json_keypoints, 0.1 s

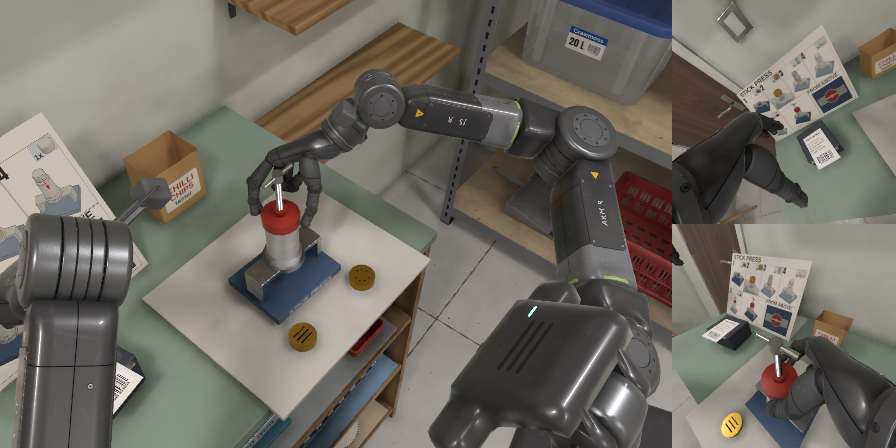R 559 -247 173, -11 59 -80, 99 17 -1, 63, tips 15 8 125, 24 86 125, 6 86 125, -10 40 66, -22 39 60. L 601 91 298, 0 0 -100, -100 0 0, 96, tips 15 12 123, 21 -106 124, 4 -106 125, -13 -107 122, -28 -104 102. Base. Camera 199 253 858, 31 -58 -76, -87 -49 2
{"right": {"points": [571.6, -317.6, 268.6, 517.9, -253.8, 172.8, 599.6, -239.8, 172.2], "thumb": [14.6, 7.9, 124.5], "index": [23.8, 85.7, 125.5], "middle": [6.2, 85.9, 125.1], "ring": [-9.6, 39.9, 66.1], "little": [-21.6, 39.0, 59.7]}, "left": {"points": [601.0, 90.6, 418.0, 542.7, 90.8, 298.2, 658.7, 90.9, 297.9], "thumb": [15.1, 12.0, 123.1], "index": [21.1, -105.7, 124.2], "middle": [4.0, -106.2, 125.3], "ring": [-12.5, -106.9, 121.5], "little": [-28.1, -104.4, 102.2]}, "base": [0.0, 0.0, 0.000]}

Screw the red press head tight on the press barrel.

{"right": {"points": [587.2, -312.4, 268.8, 520.8, -262.2, 172.8, 597.3, -229.7, 172.9], "thumb": [14.6, 7.8, 124.5], "index": [23.8, 86.2, 125.5], "middle": [6.2, 85.6, 125.2], "ring": [-9.7, 39.9, 66.2], "little": [-21.2, 39.1, 59.4]}, "left": {"points": [601.5, 90.6, 417.8, 543.1, 90.7, 298.0, 659.1, 90.8, 297.6]}, "base": [0.1, 0.0, 0.000]}
